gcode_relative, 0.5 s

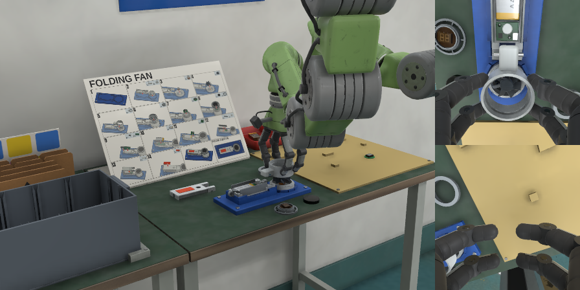R 437 -270 905, 0 0 -100, -54 -84 0, 17, tips 18 -17 130, 18 17 130, -18 17 130, -18 -17 130. L 443 -110 850, 1 0 -100, 98 -22 1, 42, tips 19 29 146, 18 -29 146, -18 -29 146, -18 29 146. Base. Camera -369 913 1327, 68 -67 -31, -71 -70 -3

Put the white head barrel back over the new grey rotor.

T1 G91 G1 X0.3 Y-0.1 Z-0.1 A0.0 B0.0 C0.0 S17.6
T2 G91 G1 X-0.5 Y0.2 Z-2.0 A0.0 B0.0 C0.0 S27.8
